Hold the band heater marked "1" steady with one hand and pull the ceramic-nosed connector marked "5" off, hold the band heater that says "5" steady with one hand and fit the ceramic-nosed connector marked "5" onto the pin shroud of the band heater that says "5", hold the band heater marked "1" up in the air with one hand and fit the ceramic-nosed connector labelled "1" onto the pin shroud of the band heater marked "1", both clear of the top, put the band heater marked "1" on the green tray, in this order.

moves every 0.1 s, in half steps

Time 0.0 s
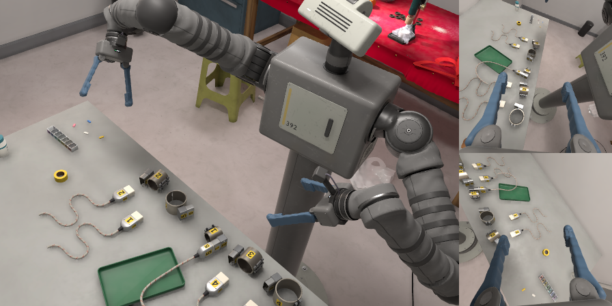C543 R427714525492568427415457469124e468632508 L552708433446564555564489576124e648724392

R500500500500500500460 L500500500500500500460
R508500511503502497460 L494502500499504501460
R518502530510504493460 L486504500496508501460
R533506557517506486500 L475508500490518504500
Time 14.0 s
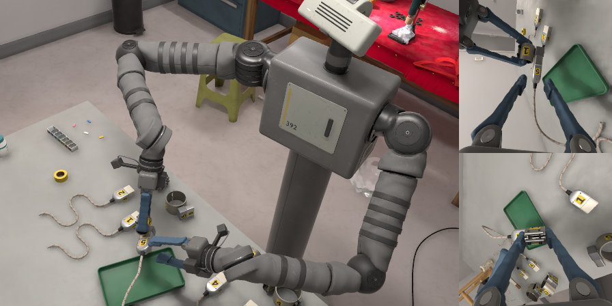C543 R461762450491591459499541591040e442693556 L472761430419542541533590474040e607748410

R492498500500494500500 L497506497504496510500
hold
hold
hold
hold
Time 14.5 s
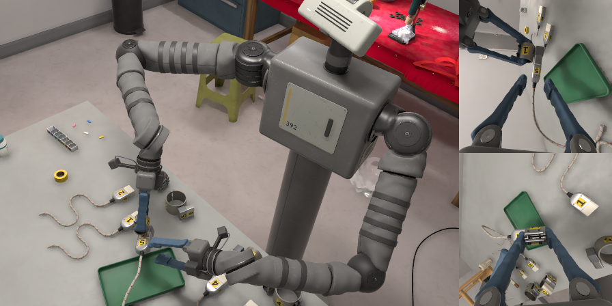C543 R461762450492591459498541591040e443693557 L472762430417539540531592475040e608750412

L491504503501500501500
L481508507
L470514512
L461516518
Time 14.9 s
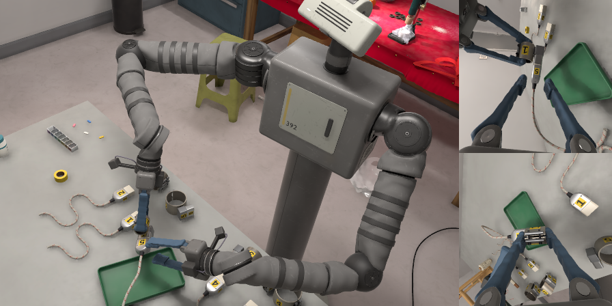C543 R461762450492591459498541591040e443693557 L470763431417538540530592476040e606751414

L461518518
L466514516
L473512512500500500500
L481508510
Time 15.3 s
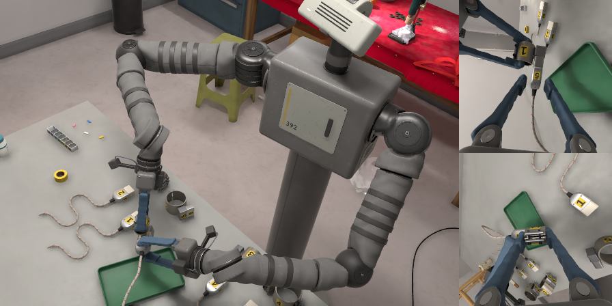C543 R461762450492591459498541591040e443693557 L464766434417538541530592476040e601750416

L489506505
Le494504508
hold
L499500501500500500460
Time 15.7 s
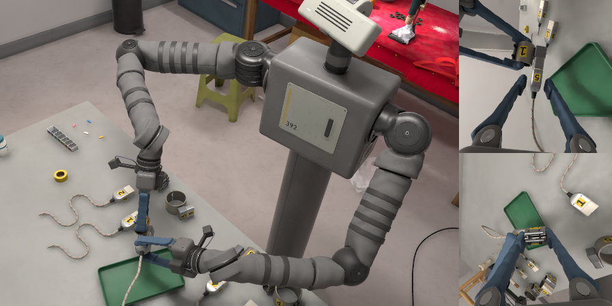C543 R461762450492591459498541591040e443693557 L462766434417538541530592476040e599751417

hold
hold
hold
hold
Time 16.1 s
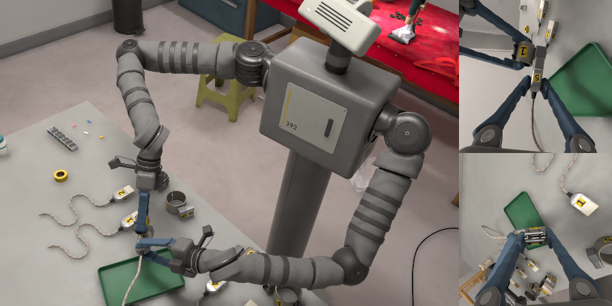C543 R461762450492591459498541591040e443693557 L462766434417538541530592476021e599751417

hold
hold
hold
R500500500500500500518
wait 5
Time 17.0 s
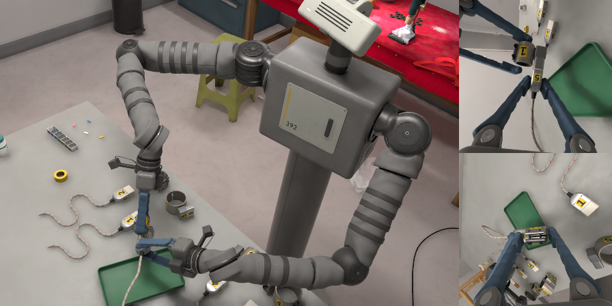C543 R461762450492591459498541591058e443693557 L462767434417538540530592476021e599751417

R501498501 L503494500501498496500
R500496500500500503500 L506490500499496490500
R500494500498502507500 L506486500497494483500
R500492500498504510500 L508484500496492479500
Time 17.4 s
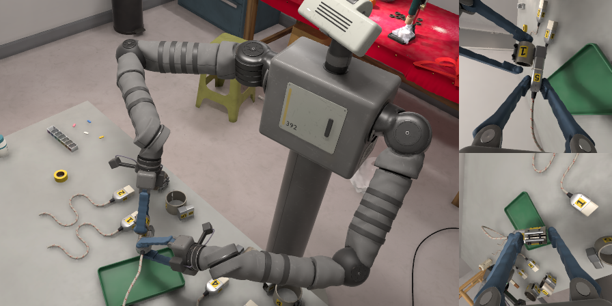C543 R461761450491591459497541591058e443693557 L463765434418542539535590475021e599749416

R500490500500504511500 L510482502496490473500
R500490500501504513500 L511478500496488470500
R499490499501506513500 L511474500495488469500
R499490499500506514500e497488483 L510474499494488467500
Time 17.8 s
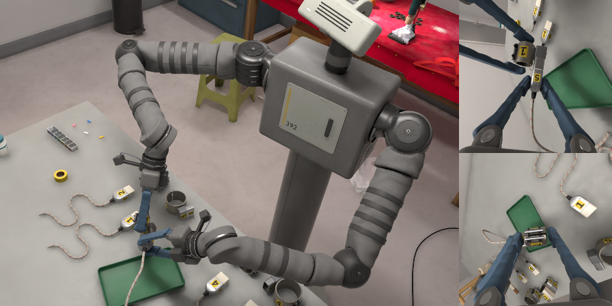C543 R460760450483590459497541591058e442693555 L464762435424556532550583476021e596743411

R499488499500506514500 L508474500492488466500
R499486499500506514500 L510472502494488465500
R497486500500506514500 L510472502495486466500
R500488500500506514500 L510472502494486467500
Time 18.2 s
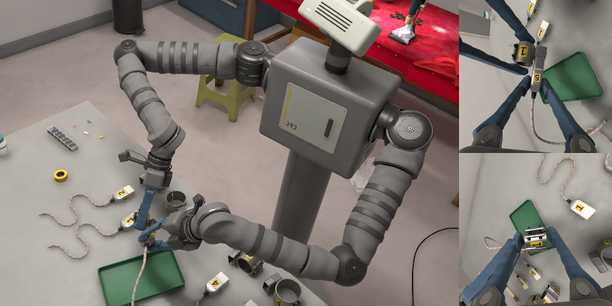C543 R460758450475588460497541591058e442691552 L466758435434571525567570476021e589732406

R499488499498506513500 L510474502494486467500
R497488500498506513500 L507474502493488470500
R497488500500506511500 L506476503495490472500
R499490501501506510500 L504478501496490476500e457448505
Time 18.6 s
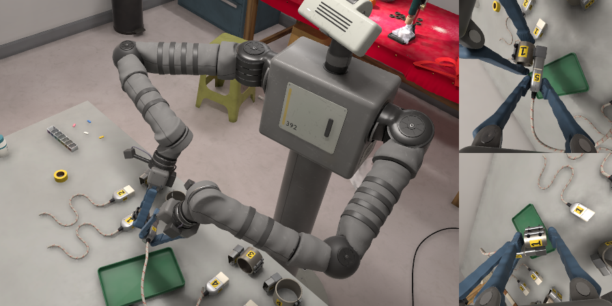C543 R460756450467586460497541591058e442690549 L467754435446582517580557479021e581721404

R499494499501504507500 L504482501498494480500
L503488500
R500498500500502503500
hold
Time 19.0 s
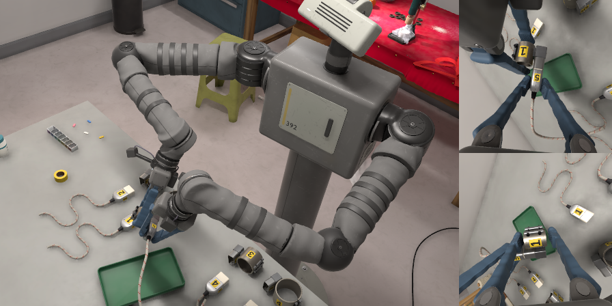C543 R460755450464585461497541591058e441690547 L468752435453587515585549481021e577716405

hold
hold
hold
hold
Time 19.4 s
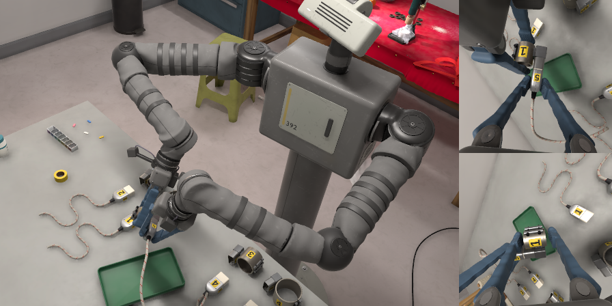C543 R460755450463585461498541591058e441690547 L468752435453587515585549481021e577716405

hold
hold
hold
hold
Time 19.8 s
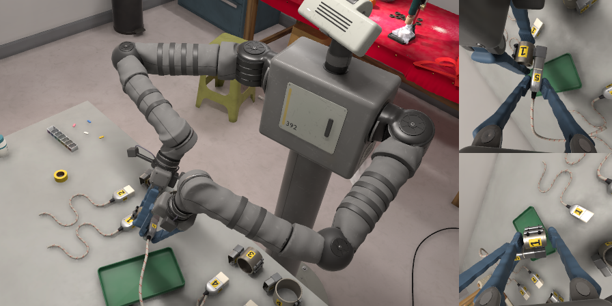C543 R460755450463585461498541591058e441690547 L468752435453587515585549481021e577716405

hold
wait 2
R501498501500502500460
R501498501500502500460
R501498501500502500460
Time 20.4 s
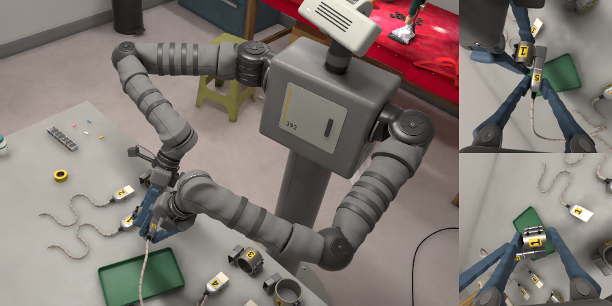C543 R460755450463585462498541591058e441689547 L468752435453587515585549481021e577716405

hold
R500500500501500499460
R500500500501500501461
hold
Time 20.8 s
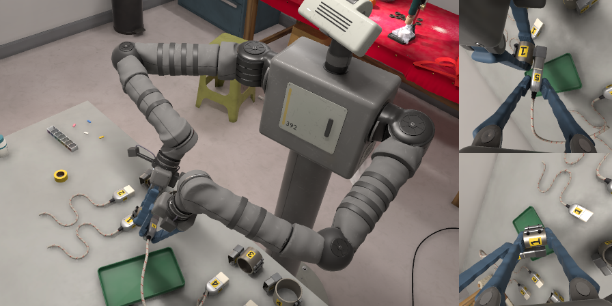C543 R460755450463585462498540591039e441689547 L467752435453587515585549481021e577716405

hold
hold
hold
hold
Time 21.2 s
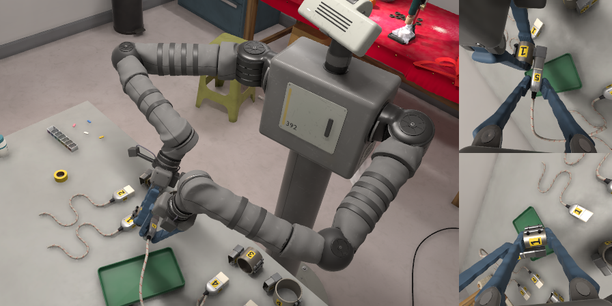C543 R460755450463585462498540591039e441689546 L468752435453587515585549481021e577716405

hold
hold
hold
hold
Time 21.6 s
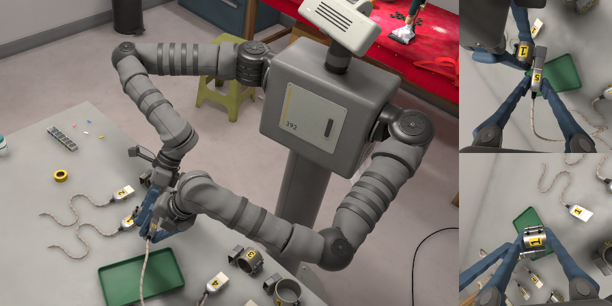C543 R460755450463585462498540591039e441689546 L468752435453587515585549481021e577716405

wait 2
R501504504504500499500 L500494489497498500500
R500508508507500499500 L498490477496496501500
R500512511 L498488472
R500516514510500499500 L496488467
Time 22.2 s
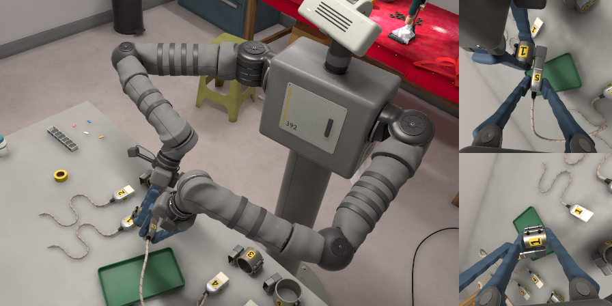C543 R460755450463585462498540592039e441689546 L467752435453587514585549481021e577715405

R501516518 L498488466497496503500
L498488466
R502516520 L499486467496494504500
R504512513507496502500 L499486479497496503500
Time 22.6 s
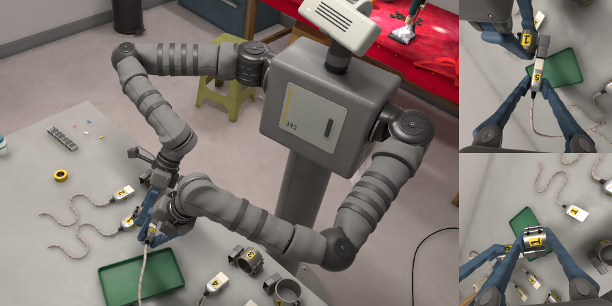C543 R460757452464586465499537593039e441689546 L467751430451587512585550482021e578714404

L500496494
R500502503503500500500 L500498494
L500498494
R501500501501500499500 L499496493
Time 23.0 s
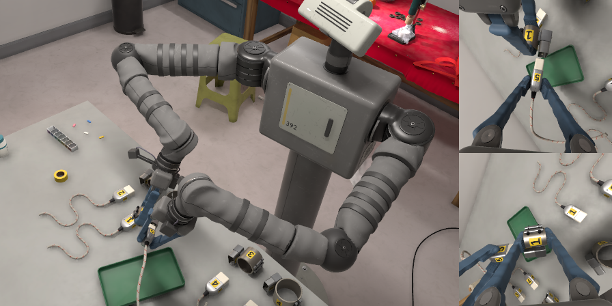C543 R460757452463587467498535594039e441689545 L467750429451586512585550482021e578714403

R500496497499500499500 L500494492
R499492493494500500500 L502492490501502499500
R497486489492502500500 L504492493503504497500
R499484487490502501500 L506492494504504496500
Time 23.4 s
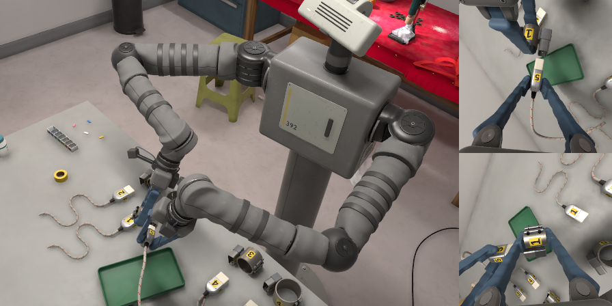C543 R460756452464586465498537593039e441689546 L467749428452587513585550482021e578713403

hold
R500492494
R500496497497500500500
hold
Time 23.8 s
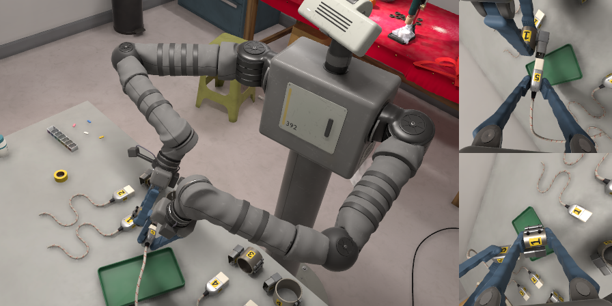C543 R460755450463585463499540592039e441689546 L468748427453587514585549481021e578712403

hold
hold
hold
hold
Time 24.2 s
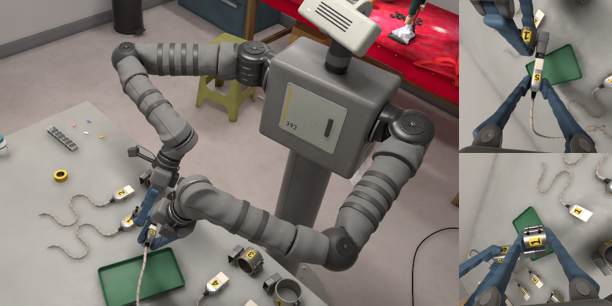C543 R460755450463585462499540592039e441690546 L468748427453587514585549481021e578712403

hold
hold
hold
hold
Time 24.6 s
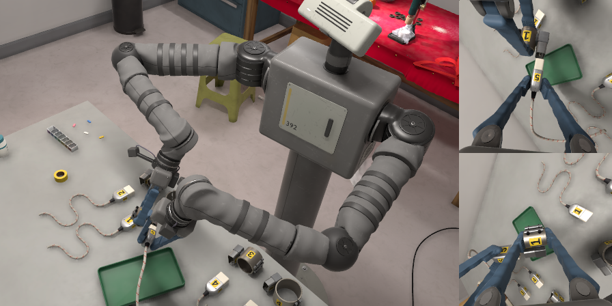C543 R460755450463585462499540592039e441690546 L468748427453587514585549481021e578712403

hold
hold
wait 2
R503500500
R515504505500504497500
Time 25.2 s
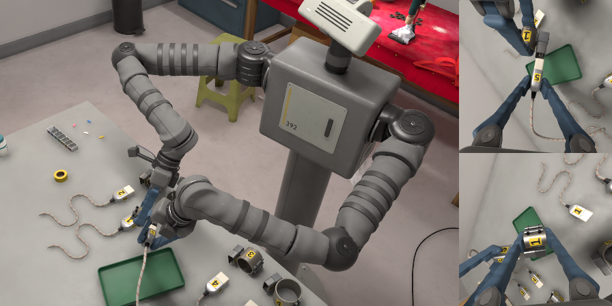C543 R460755450463585462499540592039e441690546 L468748427453587514585549481021e578712403

R531512509502508493500
R553522515503516486500
R569530520505524479500
R580534523505530473500
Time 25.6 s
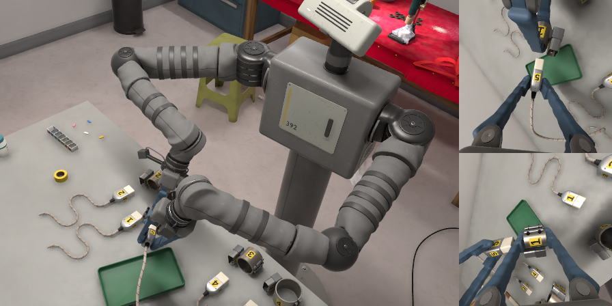C543 R469759453467588467511539592039e442691543 L468748427453587514585549481021e578712403

R582534524505532470500
R580532523505534470500e505522465
R576530521506534469500
R575530520506536469500
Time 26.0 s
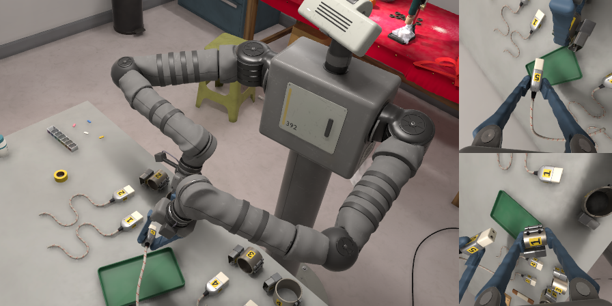C543 R482764456477594475534532588039e442695536 L468748427453587514585549481021e578712403

R572528520506536469500
R572528520505536468500
R570528518505534468500
R572530520505534468500
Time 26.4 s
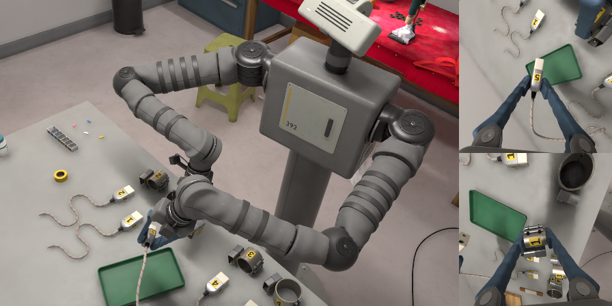C543 R494769459489598481557522580039e444702533 L468748427453587514585549481021e578712403

R575532520506534469500
R576538521506536469500
R576546521506534469500
R568562518503532472500
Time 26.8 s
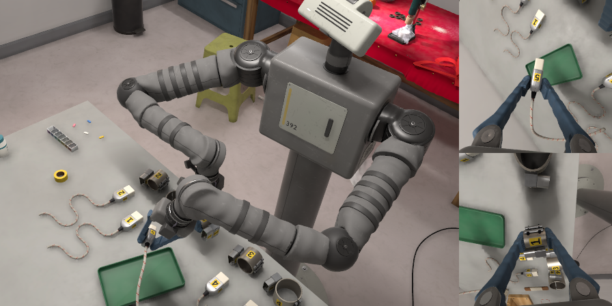C543 R506776463503599485574507567039e446711533 L468748427453587514585549481021e578712403

R555574514503528475500
R534574509
R518564505e512536516
R507548502
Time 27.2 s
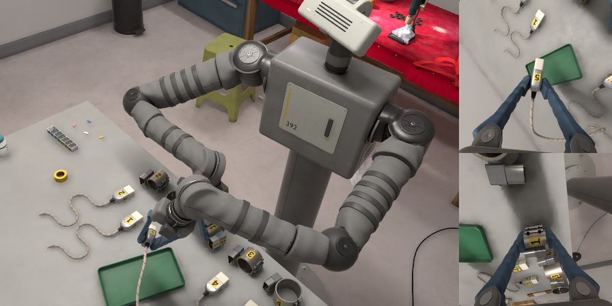C543 R512787464511598486581500559039e449721536 L468748427453587514585549481021e578712403

R501536501499502499515 L501498499
R500522500 L506492489501498501500
L519488479503496500500
R500504500 L550486483507484499500
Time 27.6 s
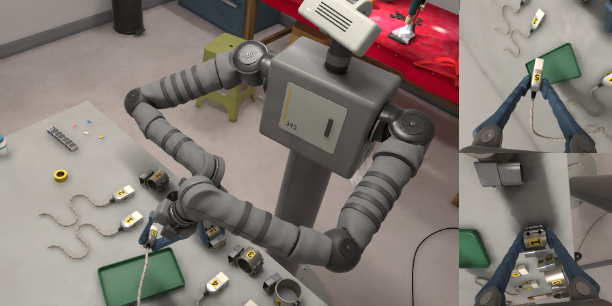C543 R512791464511598486581500559052e450723537 L469747425453587514585549483021e579712402

L582488496511474497500e569528467
L603490512514464497500
R500498500 L610494519517458497500
R499486501 L604494522518456496500
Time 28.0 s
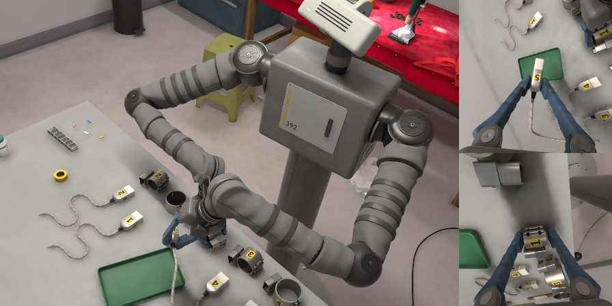C543 R512791464511598485581500559054e450723537 L485746427450586511587549505021e591717396

R497472503500498500500 L599496522520456498500e576514472
R496452504501494501500 L593496522520456498500e570508474
R494442506501486501500 L589498520518454496500e567500477
R488442511501476504500 L584500521520454495500e558498480
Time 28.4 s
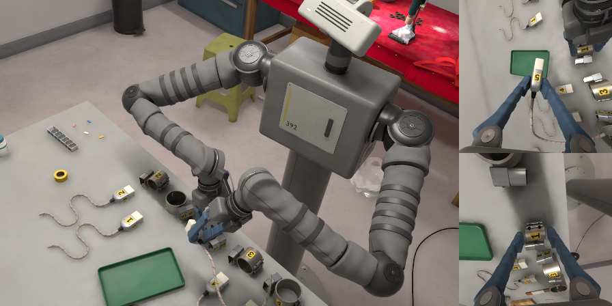C543 R511783465511598486578500562054e448719536 L501745430449585507582547532021e603719392

R483450517501464504500 L582500524518454496500e554490481
R477462522503456506500 L574504531518456496500e546490484
R474474522503452506500 L566508539520456498500e533484485
R471482522501452507500 L554516551520456498500e514478489
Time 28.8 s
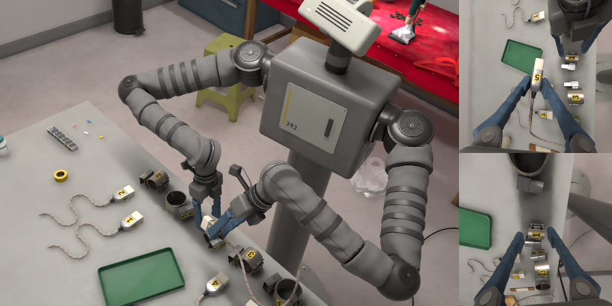C543 R507777468511599490561502579054e446712538 L513746435448586503571541557021e611718389

R471486522501452507500 L540522559520454498500e495474491
R471488522501452507500 L524528566518454496500e470474498
R474492522503452506500 L510530568518456496500e450474503
R473494521503452506500 L500532569518456496500e438474507
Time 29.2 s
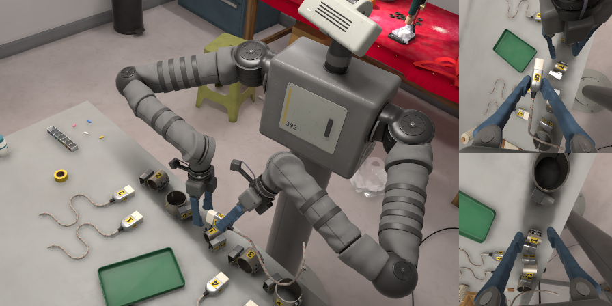C543 R503775472509599493537503593054e444707541 L517750446450586499554533577021e608714389

R473494521501452507500 L496534571520456498500e429474513
R473496521501452507500 L492534572520454498500e423474518
R474496522501452507500 L489536572520454498500e419476525
R474496522501450507500 L489538575520454498500e415480532
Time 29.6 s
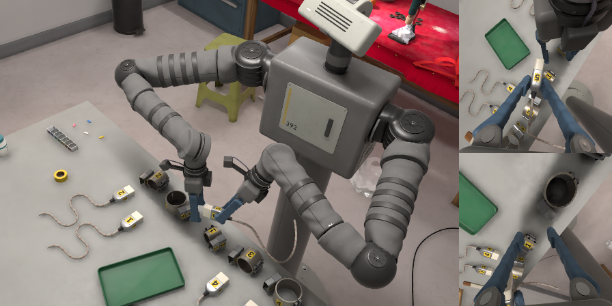C543 R498775475507600496510504599054e443702544 L515756458451587496533523592021e596710392

R471496522501450507500 L487538576520454498500e409474538
R471496522503452509500 L489540580520454498500e404466545
R468496522503452509500 L489540583517454497500e401464553
R467496523501452507500 L488544589517456497500e400470563
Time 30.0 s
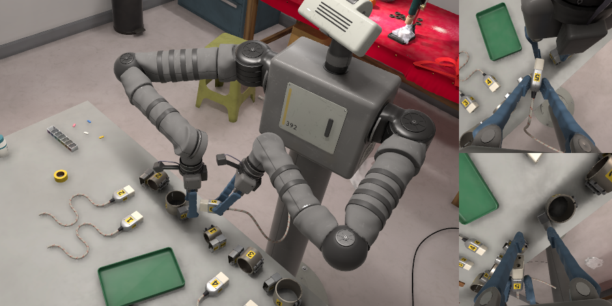C543 R493774479503600498481502598054e442698547 L513763471454589492508513599021e580705399

R467498526503454506500 L487546593517456497500e401480573
R468496525503458506500 L486546592517462497500e412488576
R470498523501464504500 L487544585516468499500e425496572
R474496519501472504500 L490538565511476500500e447502557
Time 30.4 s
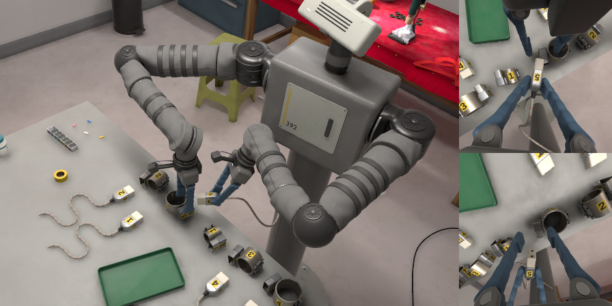C543 R488773483501600500459501591054e442695551 L511771485457590490486504599021e565702411

R480498517500482503500 L493530545508484500500e467504540
R489498508500490503500 L498520524
hold
R497500500500498500500
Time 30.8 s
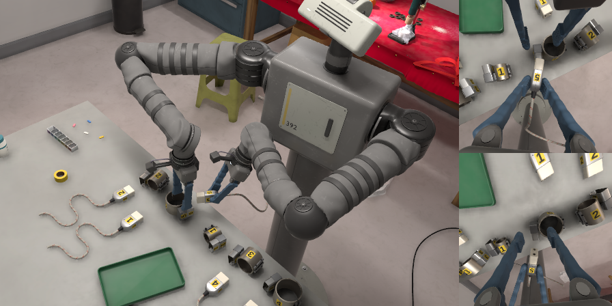C543 R486773484500600500453500588054e442694554 L510774490458590491481501598021e560703416

hold
hold
R500500500
hold
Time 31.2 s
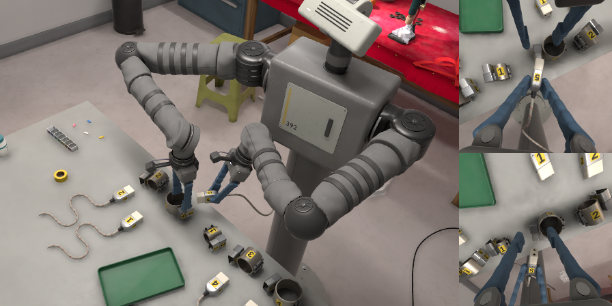C543 R486773484500600500453500588054e442694554 L510774490458590491481501598021e561703416

hold
hold
hold
hold
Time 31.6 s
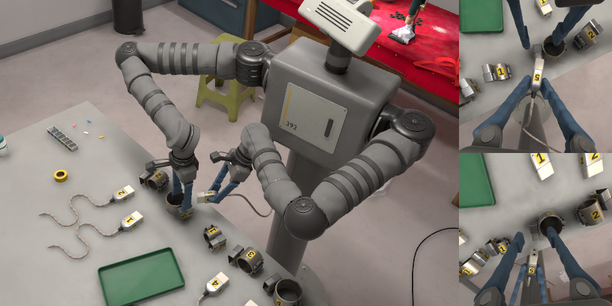C543 R486773484500600500453500588054e442694554 L510774490458590491481501598021e561703416

hold
hold
hold
hold
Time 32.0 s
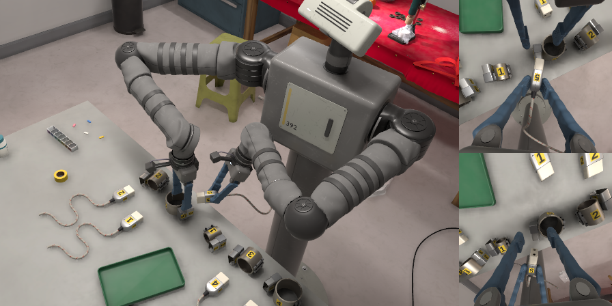C543 R486773484500600500453500588054e442694554 L510774490458590491481501598021e561703416

hold
hold
hold
hold
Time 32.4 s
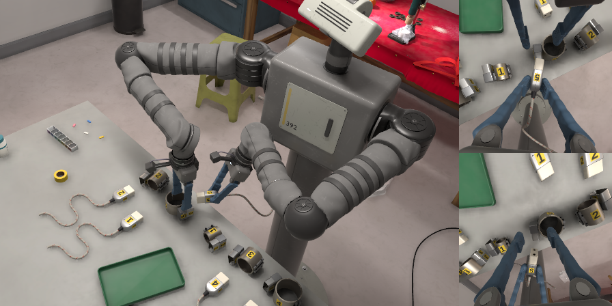C543 R486773484500600500453500588054e442694554 L510774490458590491481501598021e561703416

hold
hold
hold
hold
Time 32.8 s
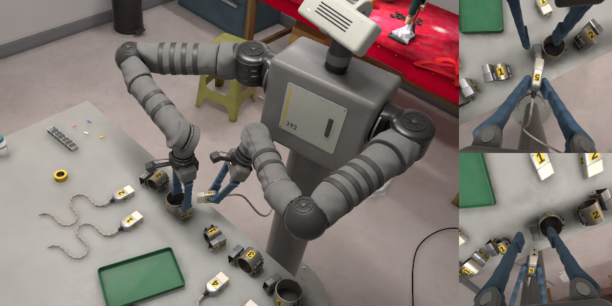C543 R486773484500600500453500588054e442694554 L510774490458590491481501598021e561703416

hold
hold
hold
R500502500
R500512500
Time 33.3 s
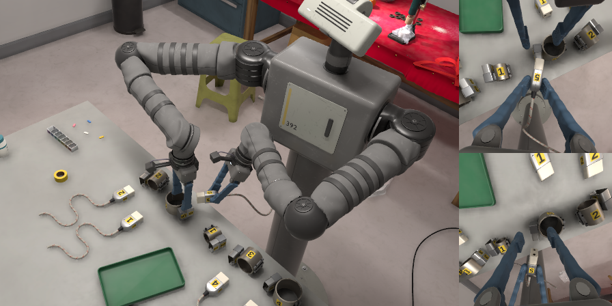C543 R486773484500600500453500588054e442694554 L510774490458590491481501598021e561703416

R500528500
R500550500
R500566500
R501566501
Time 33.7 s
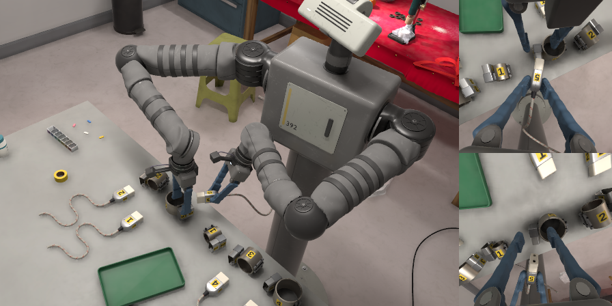C543 R486780484500600500453500588054e443697554 L510774490458590491481501598021e561703416

R501558501
R500544500
R500532500
R500520500
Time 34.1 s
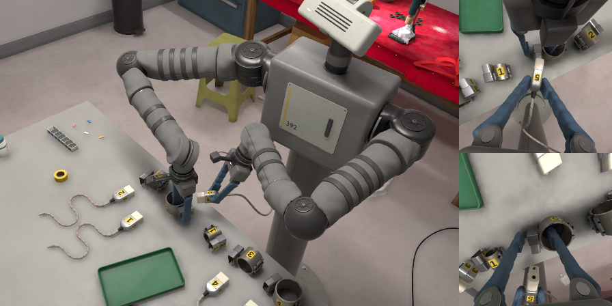C543 R486788484500600500453500588054e443701553 L510774490458590491481501598021e561703416

hold
hold
R500502500500500500460
R500500500500500500460
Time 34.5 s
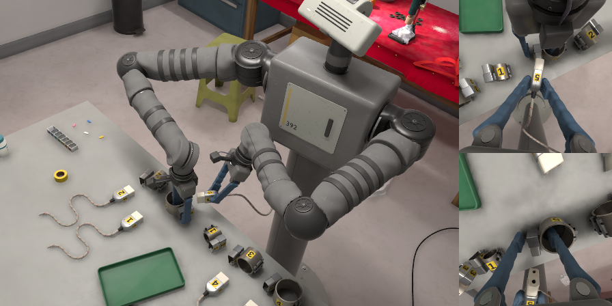C543 R486790484500600500453500588054e443701553 L510774490458590491481501598021e561703416

R500500500500500500460
R500500500500500500460
R500500500500500500469
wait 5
R500496500500504500500
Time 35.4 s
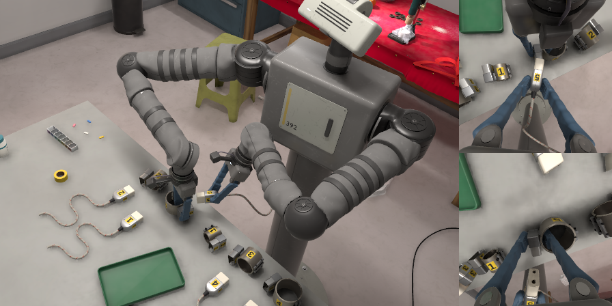C543 R486790484500600500453500588030e443701552 L510774490458590491481501598021e561703416

R500494500500508500500 L499500501
R494492500500514500500 L499508501
R490492498500520500500 L497520500e496500504
R489498497500522500500 L496540499e496502507
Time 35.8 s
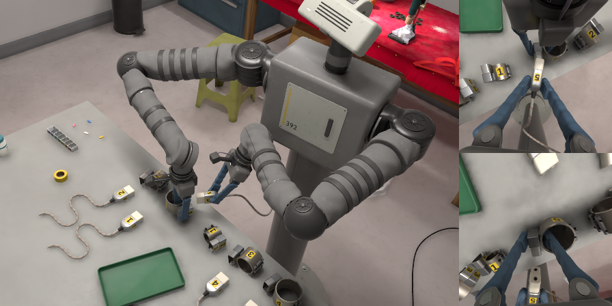C543 R485789484500600500459500591030e443701553 L510775490458590491481501598021e560704416

R490502498500522500500 L493554496e494504508
R494504500500516500500 L493562496e494508508
R497504500501512501500 L493558496e494508511
L494546497e494506508
